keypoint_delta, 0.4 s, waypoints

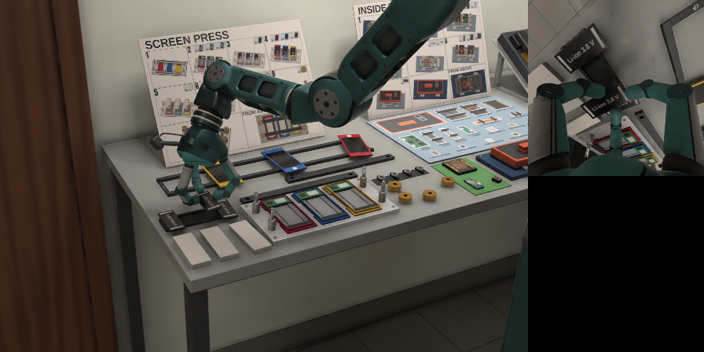R -117 701 1238, 0 100 0, 59 0 81, 33, tips 0 -26 136, 20 12 135, -22 13 136. Base. Camera 1596, 0 46 89, 100 -1 0

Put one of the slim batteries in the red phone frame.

R590460500509500511491500489t500505497i496497498m505496497 B500500500
